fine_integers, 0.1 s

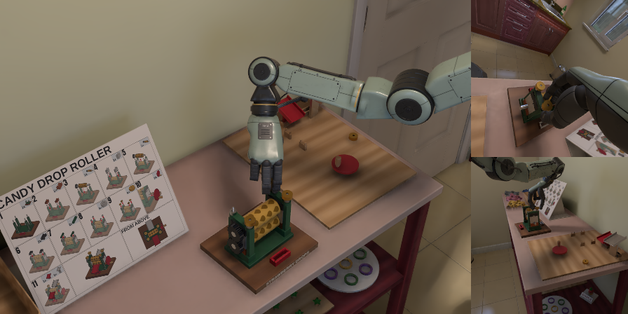R 598 316 172, 1 0 -100, -65 76 0, 27, tips 19 33 148, 31 79 150, 8 79 150, -13 49 80. Base. Camera -197 1321 1358, 51 -56 -66, -74 -67 0
59752,31622,17152,-10851,29391,28,2705,1898,3278,14825,3099,7883,15020,816,7905,14986,-1334,4868,7978,0,0,0

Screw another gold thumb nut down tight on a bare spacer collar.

59791,31701,17247,-13779,28248,-8,2256,1898,3528,14925,3099,7433,15020,816,7555,14986,-1333,4868,7989,5,-1,0
